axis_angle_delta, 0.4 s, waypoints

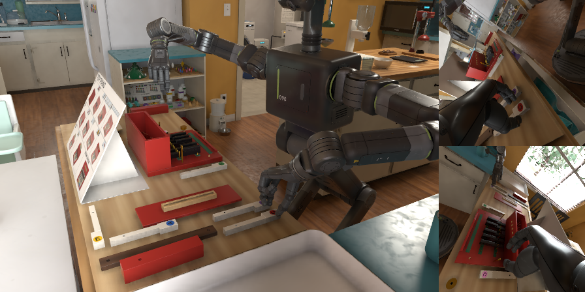R 397 -338 1074, 1 0 -100, 47 88 0, 22, tips 15 29 124, 23 66 126, 6 65 126, -10 40 66, -21 39 60. L 408 278 907, 30 -5 -95, 14 99 0, 33, tips 15 -23 125, 24 -71 126, 7 -71 126, -10 -40 66, -21 -39 59. Base. Camera 940 802 1416, -52 -75 -42, -82 57 1

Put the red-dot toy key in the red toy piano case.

right position: 0.0 0.0 0.0; rotation: 0.70 0.72 -0.05 0.1; gripper: 2.2; thumb: 0.0 0.0 0.1; ring: 0.0 0.0 0.0; little: 0.0 0.0 0.0
left position: 0.0 -0.1 -2.0; rotation: -0.38 0.58 -0.72 0.1; gripper: 3.3; thumb: 0.0 0.0 0.0; index: 0.0 0.0 0.0; middle: 0.0 0.0 0.0; ring: 0.0 0.0 0.0; little: 0.0 0.0 0.0
